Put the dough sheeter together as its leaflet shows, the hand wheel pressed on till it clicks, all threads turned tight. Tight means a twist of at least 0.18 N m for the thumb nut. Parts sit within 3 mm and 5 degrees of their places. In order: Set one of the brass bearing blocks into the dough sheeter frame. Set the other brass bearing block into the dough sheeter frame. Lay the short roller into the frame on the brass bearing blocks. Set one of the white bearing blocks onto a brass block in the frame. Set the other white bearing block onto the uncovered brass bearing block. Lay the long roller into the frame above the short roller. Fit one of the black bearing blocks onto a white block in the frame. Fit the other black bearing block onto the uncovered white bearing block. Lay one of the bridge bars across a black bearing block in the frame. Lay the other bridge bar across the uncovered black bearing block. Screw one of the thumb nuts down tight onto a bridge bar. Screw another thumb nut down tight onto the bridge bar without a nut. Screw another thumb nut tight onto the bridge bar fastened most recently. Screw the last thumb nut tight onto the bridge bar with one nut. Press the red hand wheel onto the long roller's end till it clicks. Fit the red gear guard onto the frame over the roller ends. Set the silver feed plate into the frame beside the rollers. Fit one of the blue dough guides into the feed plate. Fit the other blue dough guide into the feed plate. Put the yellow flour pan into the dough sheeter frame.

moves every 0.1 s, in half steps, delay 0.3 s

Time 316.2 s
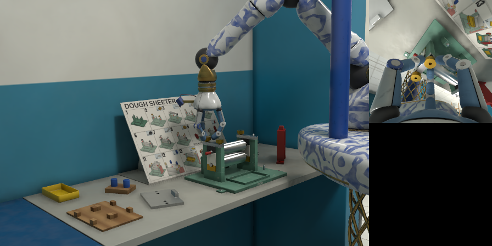C508 R518562591500600501547499588027t500477645i518511645m482510644e582451574

R500498500500384500500t500498501
R500498500501384499500i502501501m498501501
R499500501501386499500
R499500501501386499500m499501500
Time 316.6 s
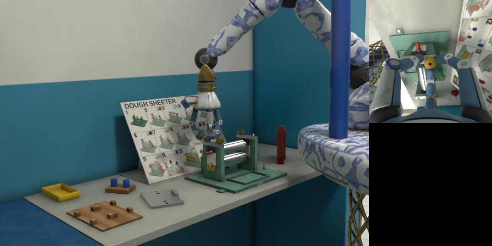C508 R518562591499600501467499594033t500475646i521512646m479512646e583450581

R500500500501386499500e500502525
R499498499501384499500
R500500497500384500500
R500500500499384499500
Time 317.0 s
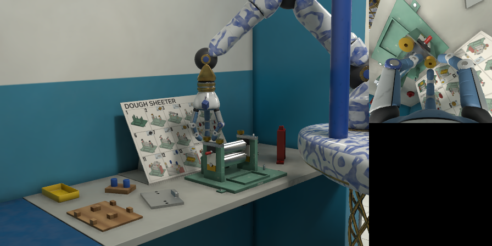C508 R518562591500600501405499531036t500474647i522513647m478513646e583450587

R500500500501386499500
R499500499501386499500
R500500497501386499500
R501498499501386499500
